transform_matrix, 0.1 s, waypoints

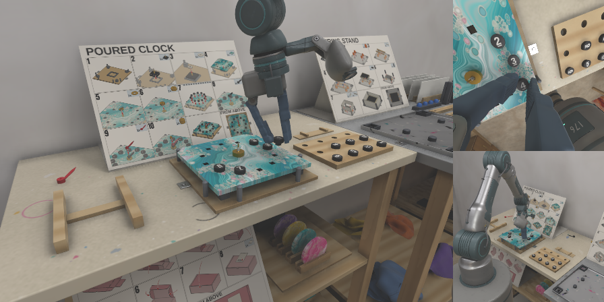R 513 -27 68, -19 -12 -97, -84 -50 23, 20. Base. Camera 253 497 280, 57 -72 -39, -79 -62 -2
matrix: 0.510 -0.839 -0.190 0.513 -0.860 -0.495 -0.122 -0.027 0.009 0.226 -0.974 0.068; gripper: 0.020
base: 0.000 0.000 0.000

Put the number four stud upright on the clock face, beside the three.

matrix: 0.510 -0.840 -0.186 0.516 -0.860 -0.497 -0.113 -0.021 0.002 0.218 -0.976 0.065; gripper: 0.000
base: 0.000 -0.001 0.000
